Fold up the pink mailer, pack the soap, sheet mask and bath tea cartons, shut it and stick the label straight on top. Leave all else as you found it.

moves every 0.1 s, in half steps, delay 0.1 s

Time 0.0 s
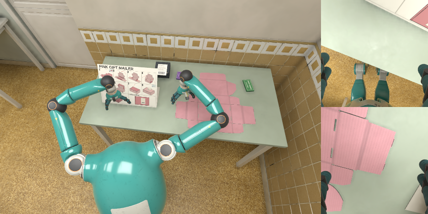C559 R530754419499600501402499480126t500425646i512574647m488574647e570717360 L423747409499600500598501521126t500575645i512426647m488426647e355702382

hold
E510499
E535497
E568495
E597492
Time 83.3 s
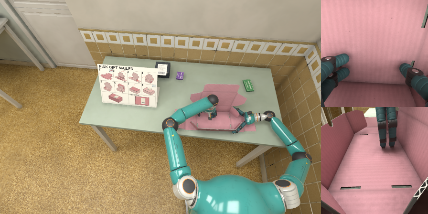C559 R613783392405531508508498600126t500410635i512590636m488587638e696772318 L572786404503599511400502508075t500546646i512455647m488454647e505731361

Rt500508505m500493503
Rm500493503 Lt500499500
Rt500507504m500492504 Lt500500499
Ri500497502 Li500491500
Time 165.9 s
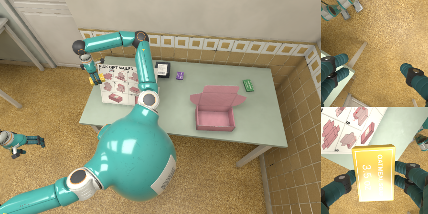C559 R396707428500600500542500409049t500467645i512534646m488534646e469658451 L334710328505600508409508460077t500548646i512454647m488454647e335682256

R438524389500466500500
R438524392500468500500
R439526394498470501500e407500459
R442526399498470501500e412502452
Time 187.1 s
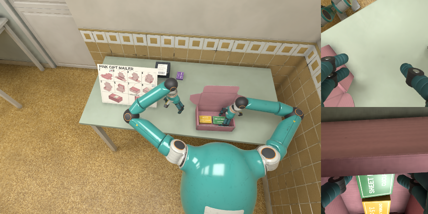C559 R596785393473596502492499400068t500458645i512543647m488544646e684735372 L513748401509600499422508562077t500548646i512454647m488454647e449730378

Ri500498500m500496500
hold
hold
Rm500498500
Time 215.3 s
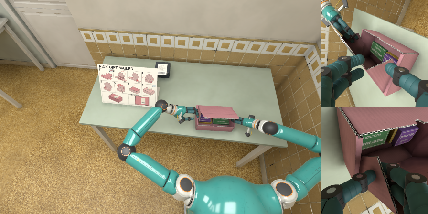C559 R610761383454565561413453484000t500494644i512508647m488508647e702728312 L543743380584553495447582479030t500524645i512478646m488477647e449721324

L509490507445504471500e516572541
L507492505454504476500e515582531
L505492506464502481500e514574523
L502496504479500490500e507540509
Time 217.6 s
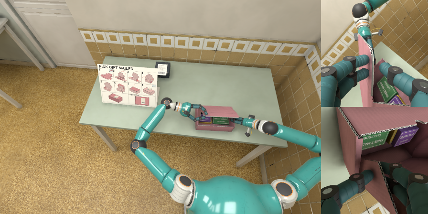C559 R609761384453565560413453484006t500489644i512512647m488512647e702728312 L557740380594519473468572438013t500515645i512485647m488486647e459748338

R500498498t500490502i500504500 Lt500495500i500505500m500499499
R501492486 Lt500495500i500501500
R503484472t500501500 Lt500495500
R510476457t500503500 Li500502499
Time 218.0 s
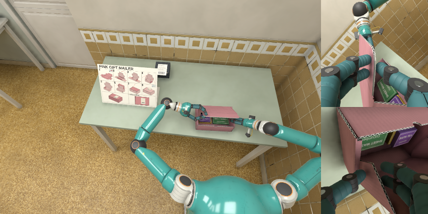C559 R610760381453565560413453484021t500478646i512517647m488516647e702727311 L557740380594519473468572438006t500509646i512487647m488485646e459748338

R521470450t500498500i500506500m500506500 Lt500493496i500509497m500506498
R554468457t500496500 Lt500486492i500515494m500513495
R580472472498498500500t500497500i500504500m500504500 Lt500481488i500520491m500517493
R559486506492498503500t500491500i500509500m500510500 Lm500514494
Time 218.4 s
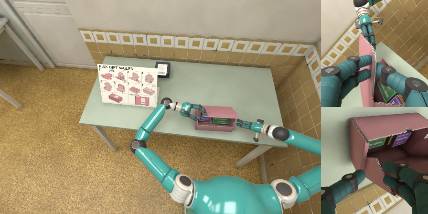C559 R616754373453565560413453484025t500478646i512521647m488520647e707722298 L557740380594519472468572438000t500505644i512489647m488488645e459748338

R523500548484496506500t500489500i500511500m500512500 L500502500502500500500m500514494
R505510592477494508500m500510500 L500506500512500499500e498510496
R503514618469492509500 L500508496522500498500e497522494
R501516616467492509500 L499512494530500497500e497534490
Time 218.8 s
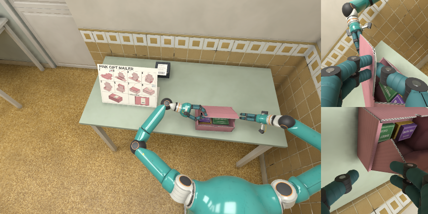C559 R624754385448570549417446487048t500467646i512531647m488532647e707723300 L557741379595520474469576443000t500505644i512490646m488490645e458749338

R498516605471494509500 L499514492536500497500e497532490
R499514599475496508500 L499514490540500496500e493522487
R498516589475496508500 L499514492540500496500t500481489m500511495
R495514577476496506500 L499512494538500496500
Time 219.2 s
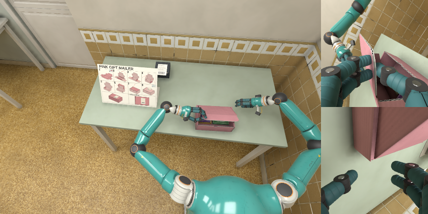C559 R623757407440575529421438496050t500466646i512533647m488533647e694731324 L556743378595523480471589466000t500505644i512489646m488491645e457755335

R495516569478496506500 L499512494538500496500
R485516554482496506500 L499514494542500496500i500521491m500509496
R465520531484498506500 L499516494548500495500
R439524518486500503500e443502532 L502516496552500495500e488518479
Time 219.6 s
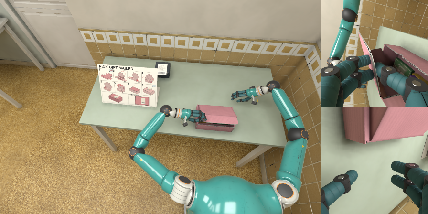C559 R619760420435575513425434502050t500466646i512533647m488533647e675733339 L556747377596525488474596494000t500506645i512488647m488493644e455758332

R411526511488500503500e441504530 L502518496554500495500m500506498e488518479
R388524509492498503500e434508528 L500518498554500495500
R380522507496498500500 L500518500554500495500
R382514505498500500500 L500516502554498495500
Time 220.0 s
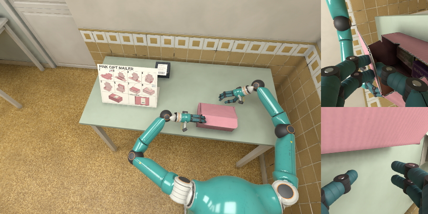C559 R598766422433574506426433507050t500466646i512533647m488533647e661734347 L556750376597524498478592532000t500507645i512488647m488494644e453763327

R390510501 L500514502552498495500
R415506498 L500510502544500496500i500522490m500504498
R458502500 L500506502
hold
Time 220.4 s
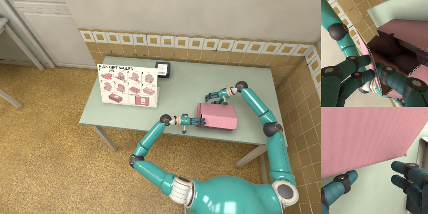C559 R577768422433574505426433507050t500466646i512533647m488533647e647736351 L556753377598520505481577560000t500507645i512488647m488494644e454771323

L500498500502498502500
L500498500
L500500500
hold
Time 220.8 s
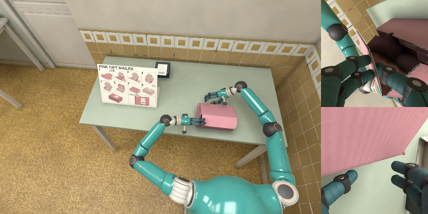C559 R577768422433574506426433507050t500466646i512533647m488533647e646736351 L556753377598520506480577561000t500507645i512488647m488494644e453771323

hold
R500502498 Lt500479487m500503499
hold
hold
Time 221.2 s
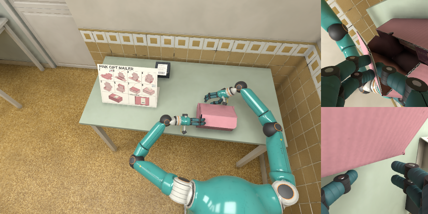C559 R577768422433574506426433507050t500466646i512533647m488533647e647736351 L556753377598520506480577561000t500507645i512488647m488494644e453771323

hold
R502498500 L500506504524500498500e501514492
R504498500500502498500 L501514506548500495500
L501516508558498494500
L501514510556498495500t500484491i500517493m500502499
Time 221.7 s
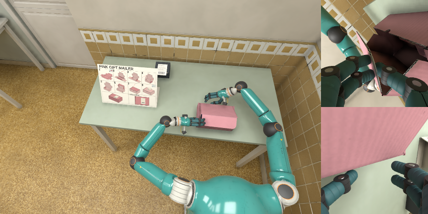C559 R577768422433574506426433508050t500466646i512533647m488533647e647736351 L556754378598518508482570569000t500507645i512488647m488494644e454775322

L501510508538500496500t500494497i500506498m500501500
Lt500501500i500499500m500499500
L502496498482500504500t500502500i500498500m500498500e487476507
L501488494452500507500t500503500i500498500m500496500
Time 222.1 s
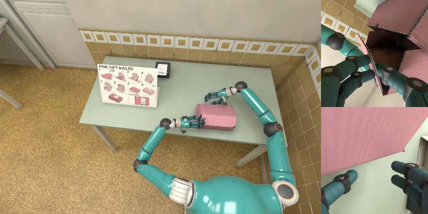C559 R577768422434574506426433508050t500466646i512533647m488533647e647736351 L557757379599512513483545588001t500508646i512486647m488494644e458783319

L499484492432500508500t500503499i500497499m500495500
L499484492423500509500t500512499i500492499m500489501e484436524
R500500502 L499484494425500509500t500510500i500492499m500491502e488440523
L497484494434500508500t500506501i500495500m500494502e494452521
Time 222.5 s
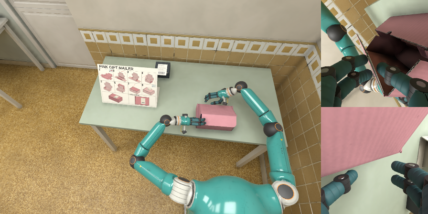C559 R577768422434574506426433508050t500466646i512533647m488533647e647736351 L557754378598521505480579558012t500514645i512481647m488488644e454771324

L490488497452500505500t500507501i500492500m500491502
L480492500470500503500t500506500m500492501
L460494504482500502500i500497500
L446492505488500501500t500504500i500499500m500496500
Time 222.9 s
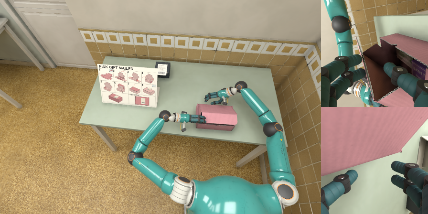C559 R577768422434574506426433508050t500466646i512533647m488533647e647736351 L554751377597525496477594525032t500524646i512472647m488478647e452763326

L464484501482500506500t500511500i500492500m500489500
L493468495473502511500t500518500i500483500m500481500
L513448491459502516500t500524500i500476500m500475500e509436533
L521434488450500521500t500526500i500473500m500473500
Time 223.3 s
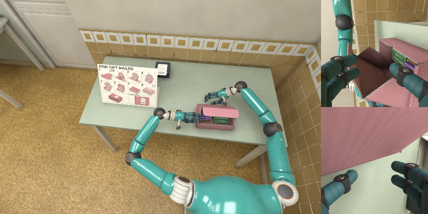C559 R577768422434574506426433508050t500466646i512533647m488533647e647736351 L547747377596528492473596510052t500535646i512465647m488467647e450758326

L525434486452502525500t500519500i500482500
L529444489456502524500m500489499
R500500500 L538460494464502522500
L544478496474502519500
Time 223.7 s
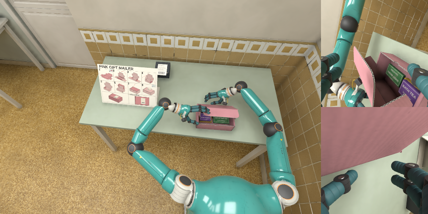C559 R577768422434574506426433508050t500466646i512533647m488533647e647736351 L552734374590539479457587477102t500560646i512440647m488441647e456744336

L552488499479502516500
L560490500481502516500
L564490502483502514500
L562492502485502513500e558480537
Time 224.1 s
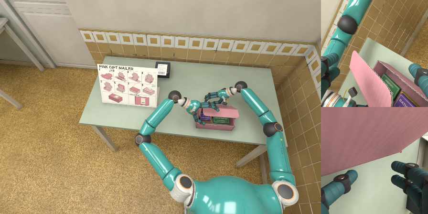C559 R577768422434575506426433508050t500466646i512533647m488533647e647736351 L564730373584546469445575463105t500561646i512439647m488439647e468740346

L552494501489502511500e547476528
L542496502491500509500
L524498502494500505500
hold
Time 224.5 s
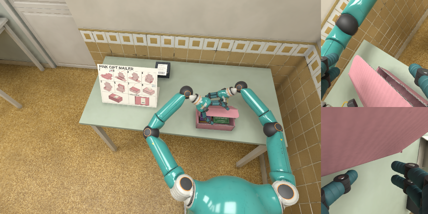C559 R577768422434574506426433508050t500466646i512533647m488533647e647736351 L576729374579549463439566457105t500561646i512439647m488439647e479736353

hold
hold
R502502498 L513498505
R501502494 L527498511500502500500
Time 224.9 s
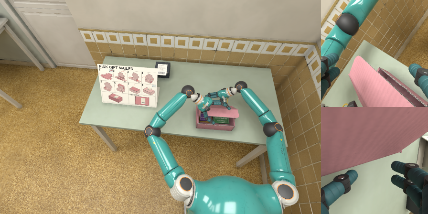C559 R577768422434574506426433508050t500466646i512533647m488533647e647736351 L576729374579549463438565456105t500561646i512439647m488439647e480735354

R503504492502502500500 L536496515
R503504492e522500496 L536496519500502500500
R501504492500502500500e516498496 L528500519502502500500
R501502494e512500497 L516506519
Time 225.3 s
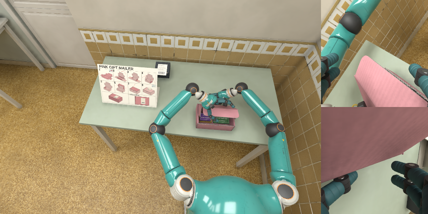C559 R578769420434575508426433508050t500466646i512533647m488533647e651736350 L583728377578549462438565457105t500561646i512439647m488439647e487734357

R502502496e508500497 L507516513504500500500
L503526508504498500500
L500532500
L498536496502498500500
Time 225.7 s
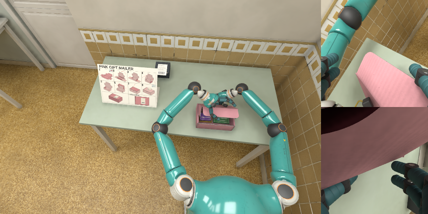C559 R578769419434574508426433509050t500466646i512533647m488533647e652736349 L586731380578550463438566459105t500562646i512439647m488439647e490735358

L499536492504498502500
L499538490504496502500t500500499
L499538492
L498536496502498500500t500501499
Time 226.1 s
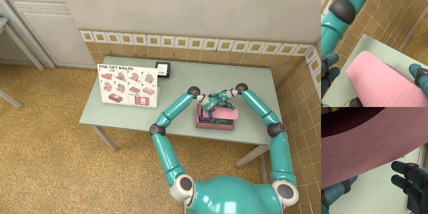C559 R578769419434575508426433508050t500466646i512533647m488533647e652736349 L586738378578552465438567459105t500561646i512439647m488439647e486740356

L498538500504498500500e485512493
L500538502504498500500
L500540504t500501500
L501538506504498500500
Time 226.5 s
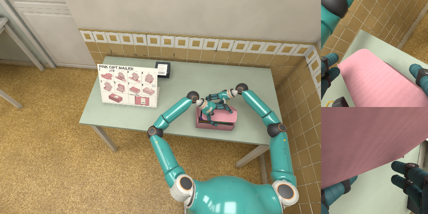C559 R578769419434574508426433508050t500466646i512533647m488533647e652736349 L585747378579553468438567459105t500562645i512439647m488439647e483743355

L501534508506498499500
L499526512508498499500
L502520520510498499500
L502516526510498501500t500500501
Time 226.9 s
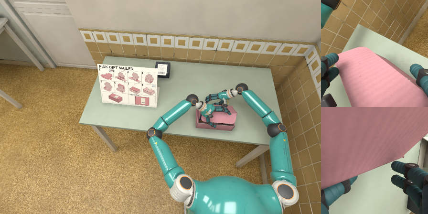C559 R578769419434575508426433508050t500466646i512533647m488533647e652736349 L585754379579554472439569460107t500562645i512439647m488438646e482747354

L502508518508498499500m500503501
Lt500499501m500502501
Lm500501500
hold
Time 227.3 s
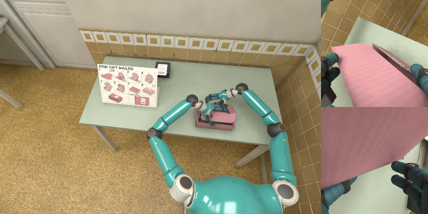C559 R578769419434575508426433508050t500466646i512533647m488533647e652736349 L586756383580556477440571463107t500563646i512439647m488440647e482747354

L500502504500504500500t500492501i500504500m500505500
L499506512500510502500t500483501i500511501m500512501
L500510518500514504500t500484501i500511501
L504512520499512510500t500493500i500508501m500508501
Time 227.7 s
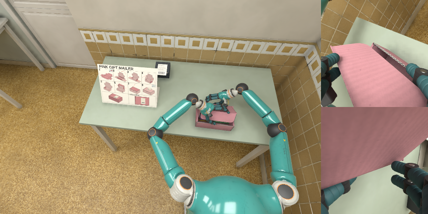C559 R579769420434575508426433508050t500465646i512533647m488533647e652736349 L585756384578557475438570465094t500553646i512441647m488442647e483747355

L506516520500510518500t500503500i500503501m500503501
L509520515502510524500t500505500
R493502491 L509524511502508526500
Rt500502500 L509528507507508527500i500508502
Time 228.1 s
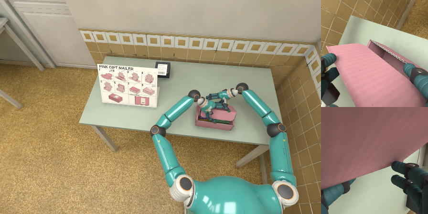C559 R579769420434575509426433507051t500465646i512533647m488533647e652736350 L585755386574562474433567469097t500552647i512437645m488440646e487743357

L507530505509510527500
L506532503509508529500e531468511
Rt500503499 L508520497509506529500t500498500i500510502m500505500
L505520489507504535500
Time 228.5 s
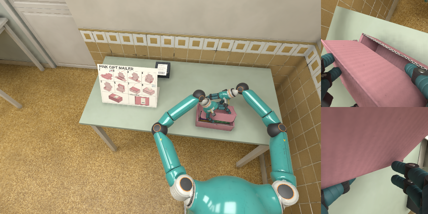C559 R579769420434575508426434507051t500464646i512533647m488533647e652736349 L586759386563575480423559476099t500555646i512435645m488442647e490738358

Rt500504499 L507520485506500544500
L506520481507490552500
Rt500504500 L506516479510482557500
L506516479510480563500t500499500i500506501m500503501
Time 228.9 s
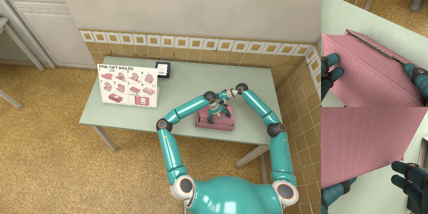C559 R578769419434575508426434508050t500466645i512533647m488533647e652736350 L586763383538592488410534472092t500553646i512442646m488446647e497730359

L506516483508482566500t500497500i500506501m500504501
L505520489502490558500t500496500i500506501m500504501
L503522494498496542500t500495500i500506500m500506500
Rt500500501 L496504500501502490500t500494499i500507500m500507500
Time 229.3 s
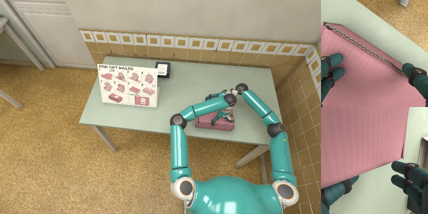C559 R578769419434575508426433508048t500468645i512533647m488533647e652736349 L587765380502600495407500463087t500551646i512446647m488447647e516720360

Lt500494499i500509501m500509500
Rt500498500 Lt500493499i500509500m500509500
Lt500492500i500508500m500509500
Lt500492500i500509500m500509500
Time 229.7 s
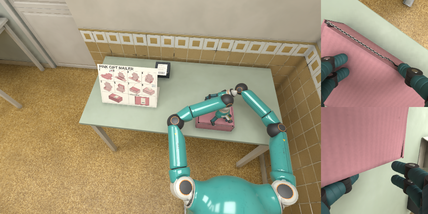C559 R578769419434575508426433509049t500467646i512533647m488533647e652736349 L586765380507600496407505464071t500542645i512454647m488455647e513721361

L498502500498500500500t500503500i500502500m500501500
L498506498497500506500t500505500
L501518490494498523500
L503526486493498533500e562484496
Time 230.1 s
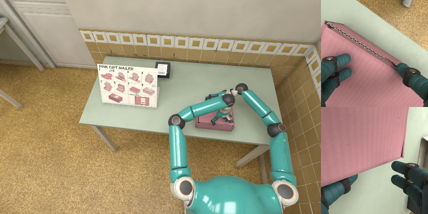C559 R578769419434575508426433509050t500466645i512533647m488533647e652736349 L586765380503600495407501463069t500542646i512457646m488457646e514721360

L503530488494500525500e544488496
hold
hold
Li500501503
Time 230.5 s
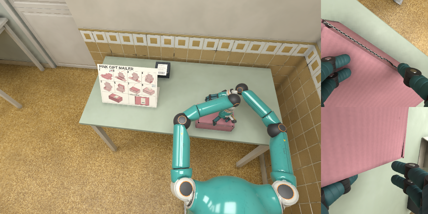C559 R578769419434575508426433509050t500466645i512533647m488533647e652736350 L587764380494600495409492460069t500543646i512457645m488457645e521717360

R507498505 L497526490t500494500i500507502m500507501
R526488518500504500500 L497502494495504507500t500488500i500513502m500513501
R546482522500508500500 L500482496498502504500t500488500
R561482512500508500500 L500476498506502499500t500488500i500512501m500512500
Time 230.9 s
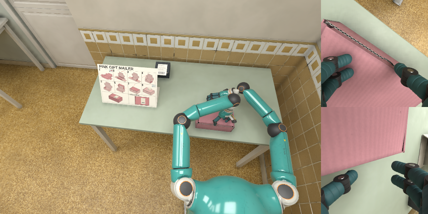C559 R582767421434574509426433510050t500466645i512533647m488533647e652735349 L587763379494600494408492461056t500536646i512462646m488464646e520717359

R578486499 L503478492514508495500t500488500i500512500m500512500
R597492487 L504492476528518495500t500488500i500512500m500512500
R609496482e573498469 L506500461542528496500t500494500i500511500m500510500
R609496480e569496465 L508504453552538497500t500496500i500505500m500505500
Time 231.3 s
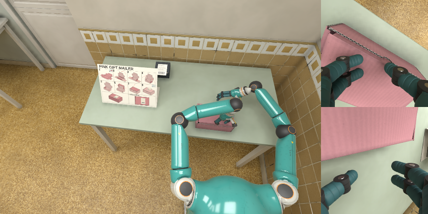C559 R598765421434575511426433512050t500466645i512533647m488533647e663735346 L587760377496600507406499467031t500523646i512475647m488476647e517714359

R598498473e565500464 L506508453558542498500t500497500i500501500m500501500
R572502453e572502455 L503514464558540502500t500492498i500504499m500504499
R547508429 L500522480555536507500t500499500i500502500m500501500
R529512405 L497540494549530507500i500501500
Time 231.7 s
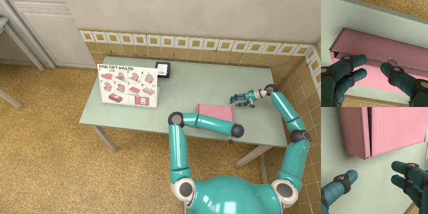C559 R620765412434575511426433512050t500466645i512533647m488533647e679735337 L589762368506585552400506502017t500516645i512482646m488482646e513709357

R516516394 L499550506541524508500
R504520417 L501536514522512504500t500502500
R497522450498500502500 L502516520
R491520473 L500506516500500500500
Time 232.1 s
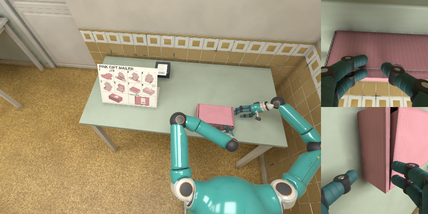C559 R623768394435575512426434512050t500466645i512533647m488533647e695736322 L589770369512571570401500517019t500518646i512482646m488482646e516712358

R493518485e505498493
R497510492 Le502494498
R498502498
hold
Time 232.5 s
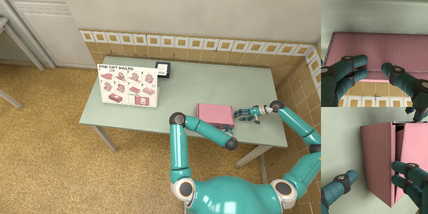C559 R622771390434574511427433512050t500466645i512533647m488533647e698735319 L589770371512571570401500517020t500519645i512482646m488482646e515712358

hold
R500502500
R498508500
R494514501
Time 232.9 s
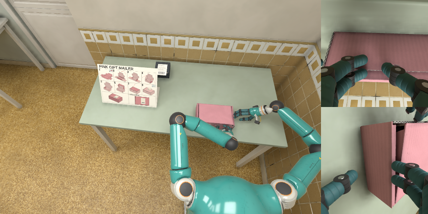C559 R622771390434574511427433513050t500466645i512533647m488533647e698736319 L589770371512571570401500517020t500519645i512482646m488482646e515712358

R496514500
R498514500
hold
Rm500498500
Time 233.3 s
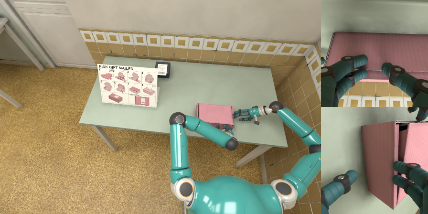C559 R621773390433573512428432512051t500466645i512535647m488535647e698736319 L589770371512571570401500517020t500519645i512482646m488482646e515712358

hold
Ri500497500
Rm500497500
hold
Ri500497500
Ri500496500m500497500
Rm500496500
hold
L504500502
Ri500496500m500496500 L516498500500498500500
Ri500495500 L526496500
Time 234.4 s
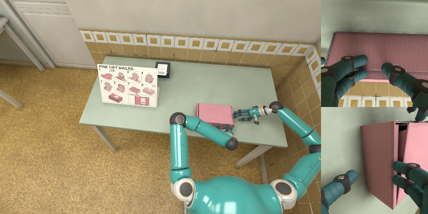C559 R621773390433573512428432512051t500466645i512534646m488534646e698737319 L590770371512571570401500516020t500519645i512482646m488482646e515712358

Rm500496500 L522498502500498500500
L512498503
L506500503
Rm500496500 Lm500496501
